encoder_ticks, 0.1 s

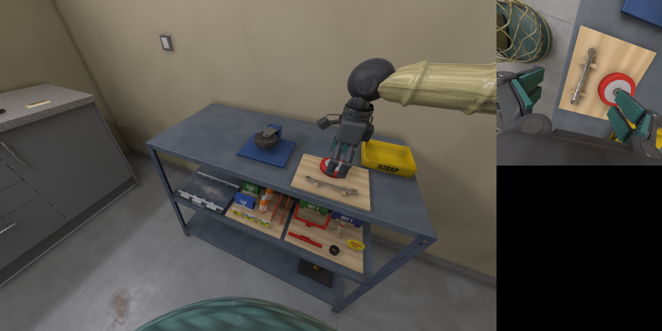R joints 124 42 73 117 116 86 -12, 611 -105 126, 0 0 -100, 99 -14 0, 112. Torso joints 469. Camera 131 25 467, 73 23 -64, 30 -96 0
3463,2526,2882,3374,3364,3021,1908,112,469

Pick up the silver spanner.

3459,2526,2879,3375,3359,3017,1908,72,469
